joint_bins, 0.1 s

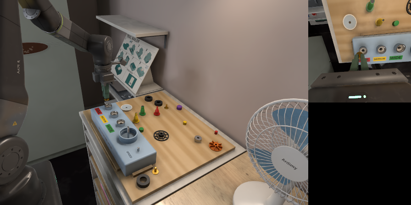R joints -43 32 90 0 58 43, 446 272 1023, 0 0 -100, 0 -100 0, 6. Torso joints 508. Base. Camera 200 -486 1464, 48 71 -52, 85 -53 5

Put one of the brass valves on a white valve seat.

129 129 130 128 125 127 0 128 128 128 128
